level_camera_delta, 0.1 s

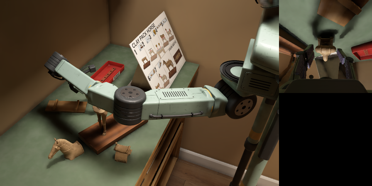R -152 731 945, 56 79 25, -41 0 91, 71. Base. Camera 792, 1 60 80, 100 -2 0

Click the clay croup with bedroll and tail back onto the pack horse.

R512517505500500500498 B500500500
